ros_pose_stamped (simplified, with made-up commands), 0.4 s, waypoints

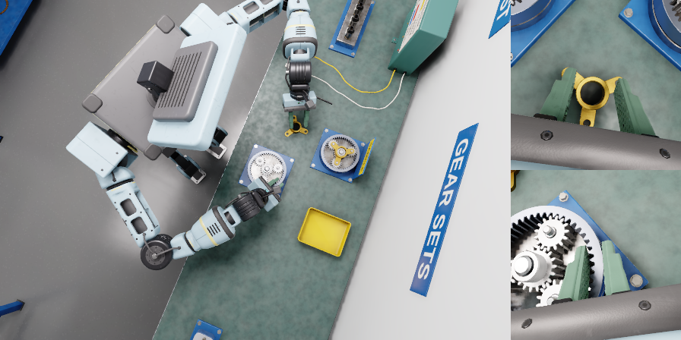R 527 43 900, 12 69 -71, 98 -21 -4, 15. L 450 263 925, 41 -42 -81, -71 -71 1, 42. Base. Camera 573 -127 2103, -12 13 -98, 78 63 -1
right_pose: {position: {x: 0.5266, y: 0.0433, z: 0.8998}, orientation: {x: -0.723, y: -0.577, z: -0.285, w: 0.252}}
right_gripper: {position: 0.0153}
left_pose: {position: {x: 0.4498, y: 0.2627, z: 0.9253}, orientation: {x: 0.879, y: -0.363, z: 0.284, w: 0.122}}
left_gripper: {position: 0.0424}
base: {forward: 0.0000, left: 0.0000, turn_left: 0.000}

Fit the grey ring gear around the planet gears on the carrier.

right_pose: {position: {x: 0.5247, y: 0.0437, z: 0.8998}, orientation: {x: -0.723, y: -0.577, z: -0.285, w: 0.252}}
right_gripper: {position: 0.0263}
left_pose: {position: {x: 0.4495, y: 0.2627, z: 0.9254}, orientation: {x: 0.879, y: -0.363, z: 0.284, w: 0.122}}
base: {forward: 0.0000, left: 0.0001, turn_left: 0.000}
